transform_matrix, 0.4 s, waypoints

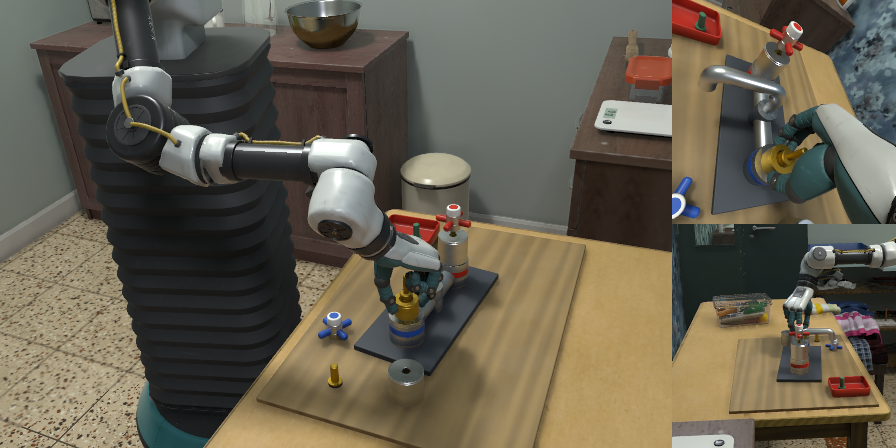R 454 -455 88, -1 0 -100, 79 62 -1, 28, tips 15 25 124, 25 68 125, 6 68 125, -10 40 59, -21 39 53. Base. Camera 512 -1253 682, -16 85 -50, 99 15 -7
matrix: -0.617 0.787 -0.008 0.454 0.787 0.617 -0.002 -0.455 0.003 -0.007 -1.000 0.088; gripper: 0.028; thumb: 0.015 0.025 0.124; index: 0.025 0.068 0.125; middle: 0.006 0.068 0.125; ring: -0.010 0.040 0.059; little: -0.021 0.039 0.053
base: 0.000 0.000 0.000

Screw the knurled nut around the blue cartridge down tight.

matrix: 0.000 1.000 -0.001 0.454 1.000 0.000 0.000 -0.454 0.000 -0.001 -1.000 0.089; gripper: 0.013; thumb: 0.021 0.066 0.106; index: 0.021 0.048 0.118; middle: 0.005 0.047 0.116; ring: -0.010 0.042 0.057; little: -0.021 0.041 0.051
